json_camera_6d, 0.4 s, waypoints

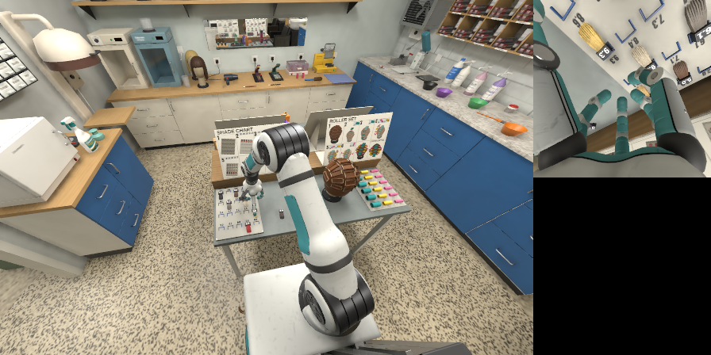R -75 108 1006, -1 61 79, -12 -79 61, 93, tips 0 -119 127, 26 -8 146, 13 18 147, -13 18 147, -25 -8 147. Base. Head -11 48. Camera 906, 0 -67 -75
{"arm": {"position": [-0.075, 0.108, 1.006], "rotation": [-0.993, 0.089, -0.079, -0.119, -0.786, 0.606], "gripper": 0.093, "thumb": [0.000, -0.119, 0.127], "index": [0.026, -0.008, 0.146], "middle": [0.013, 0.018, 0.147], "ring": [-0.013, 0.018, 0.147], "little": [-0.025, -0.008, 0.147]}, "base": [0.000, 0.000, 0.000], "head": [-0.188, 0.841]}

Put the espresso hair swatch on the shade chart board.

{"arm": {"position": [0.054, 0.150, 0.998], "rotation": [-0.997, 0.061, -0.052, -0.080, -0.814, 0.576], "gripper": 0.093, "thumb": [0.000, -0.119, 0.127], "index": [0.026, -0.008, 0.146], "middle": [0.013, 0.018, 0.147], "ring": [-0.013, 0.018, 0.147], "little": [-0.026, -0.008, 0.146]}, "base": [0.000, 0.000, 0.000], "head": [-0.188, 0.841]}
